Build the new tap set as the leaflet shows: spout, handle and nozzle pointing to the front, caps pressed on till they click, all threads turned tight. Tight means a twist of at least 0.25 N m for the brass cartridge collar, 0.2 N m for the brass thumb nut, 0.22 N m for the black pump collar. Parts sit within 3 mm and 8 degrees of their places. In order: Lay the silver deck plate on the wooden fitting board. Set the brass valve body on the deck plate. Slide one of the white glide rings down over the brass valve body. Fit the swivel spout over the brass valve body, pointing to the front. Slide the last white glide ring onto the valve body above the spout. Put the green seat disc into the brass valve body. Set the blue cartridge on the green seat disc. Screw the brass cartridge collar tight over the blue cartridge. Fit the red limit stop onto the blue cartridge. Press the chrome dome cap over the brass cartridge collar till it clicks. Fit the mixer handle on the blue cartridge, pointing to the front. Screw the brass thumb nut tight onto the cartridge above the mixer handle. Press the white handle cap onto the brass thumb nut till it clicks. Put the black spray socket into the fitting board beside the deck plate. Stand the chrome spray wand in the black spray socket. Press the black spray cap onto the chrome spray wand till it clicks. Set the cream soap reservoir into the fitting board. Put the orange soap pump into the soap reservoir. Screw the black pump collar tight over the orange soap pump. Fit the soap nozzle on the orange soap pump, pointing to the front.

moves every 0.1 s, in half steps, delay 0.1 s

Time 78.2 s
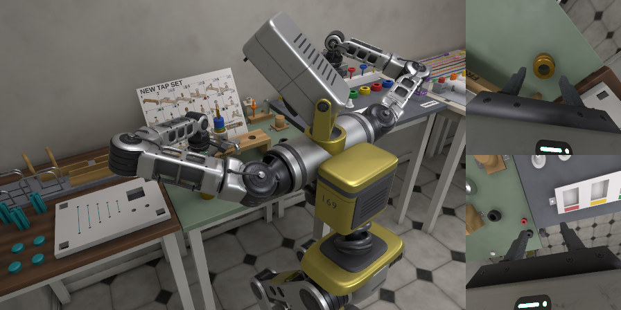C535 R583643546500600501591500541065e643614515 L462672464500600501441501419067e431600400

hold
hold
hold
L500518500e499502504
L501540502e500504515
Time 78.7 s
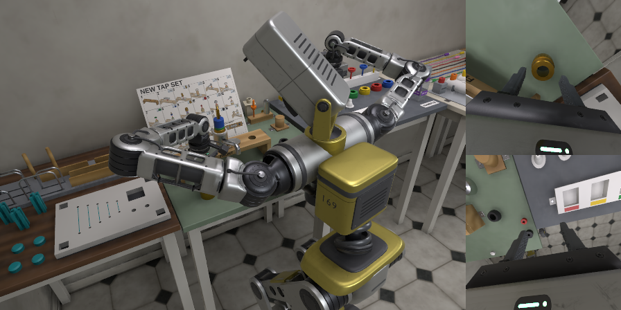C535 R583643546500600501591500541065e643614515 L461674464499600500442500419067e431601401

L502550501499500498500e496514516
L501548502e492528510
L500538500e491532505
L500524500e495522503
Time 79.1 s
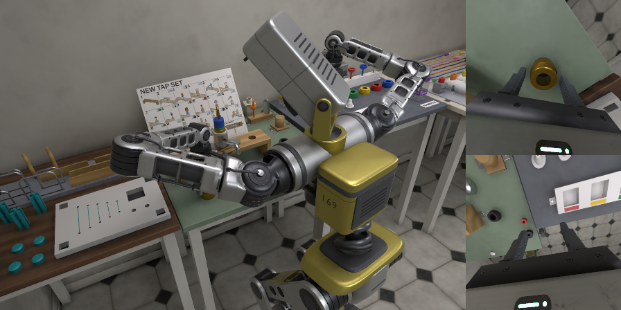C535 R583643546500600501591500541065e643614515 L462683464500600500442500419067e431604404

L500510500e499508502
Le500502500
hold
L500500500500500500480
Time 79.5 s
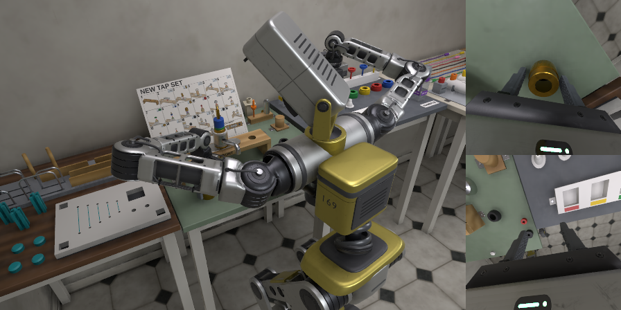C535 R583643546500600501591500541065e643614515 L462686464500600500442500419067e430607404

hold
hold
hold
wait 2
L501478504500496500500
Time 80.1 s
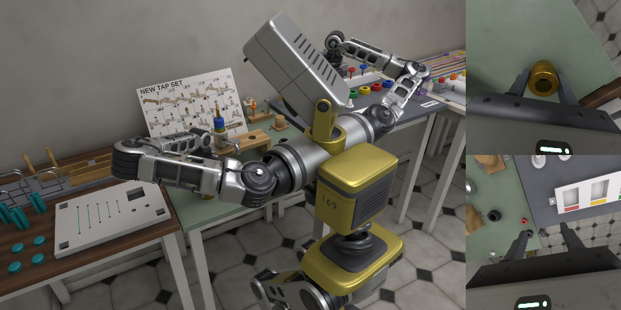C535 R583643546500600501591500541065e643614515 L462686464500600500442500419053e430607404

L503452510500486500500
L506422523500470500500
L509402535500458500500
L510392543500452500500
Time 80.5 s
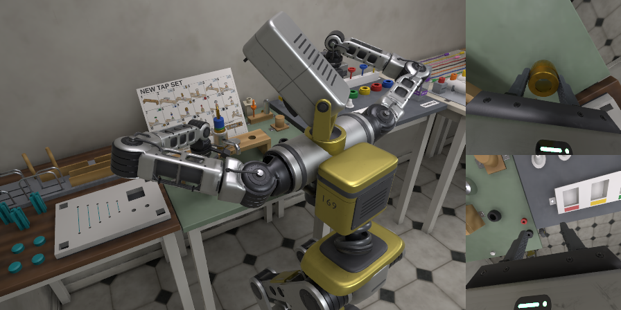C535 R583642546500600501591500541065e643614515 L462677467500600500451500413053e431603404

L510390543500448500500e526444526
L510388543500448500500e530440527
L509388541500448500500e534444526
L507390542500448500500e536448527
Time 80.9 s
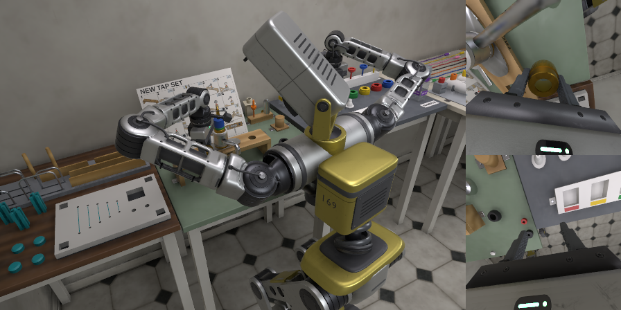C535 R583642546500600501591500541065e643613515 L464653476500600500486500401053e436592410

L508390544501448502500e542448532
L514394552501448502500e547450543
L519404563500448500500e554456556
L525426578500448500500e565466572
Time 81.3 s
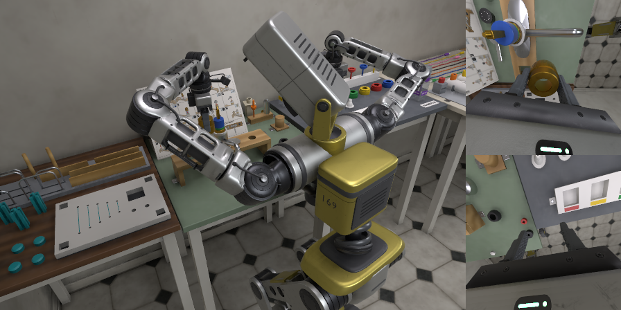C535 R583642546500600501591500541065e643614515 L467630485500600500525500403053e445581417

L532446589500450500500e569478581
L530472581502460501500e560492575
L523492562502472501500e544500556
L511504534502484499500
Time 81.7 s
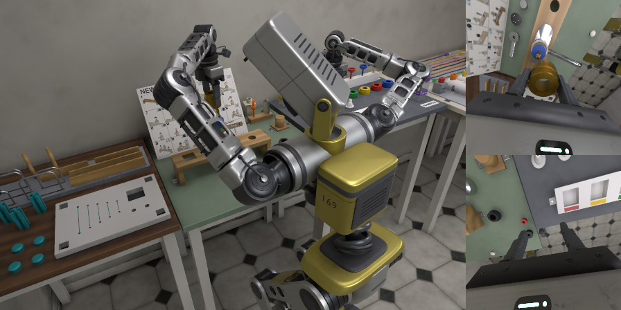C535 R583643546500600501591500541065e643614515 L473618503500600499557500418053e459576433

L504508514
hold
hold
hold
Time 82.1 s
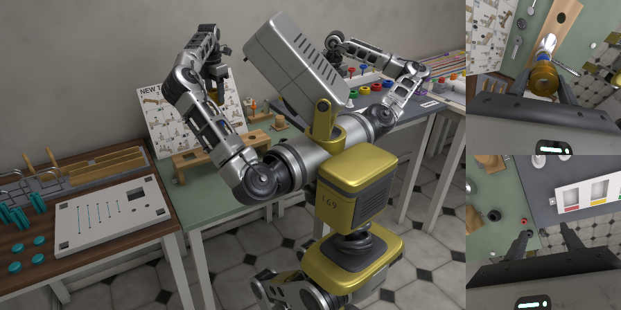C535 R583643546500600501591500541065e643614515 L474619507500600500563500422053e461577437

L500514500
L500528500
L500544500
L500552500
